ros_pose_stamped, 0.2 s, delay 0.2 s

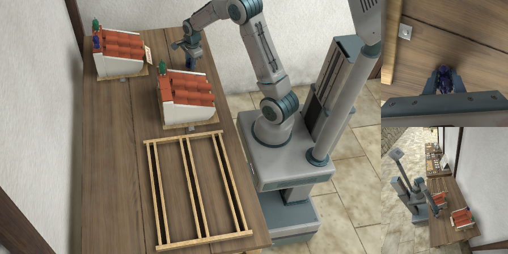R 322 -432 19, 4 -6 -100, 40 -91 7, 29. Base. Camera 545 830 1169, -11 -61 -79, -99 17 1
pose: {position: {x: 0.3220, y: -0.4319, z: 0.0187}, orientation: {x: 0.978, y: 0.205, z: 0.011, w: 0.032}}
gripper: {position: 0.0286}
base: {forward: 0.0000, left: 0.0000, turn_left: 0.000}

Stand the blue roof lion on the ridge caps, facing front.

pose: {position: {x: 0.3237, y: -0.4284, z: 0.0530}, orientation: {x: 0.975, y: 0.218, z: 0.012, w: 0.031}}
gripper: {position: 0.0188}
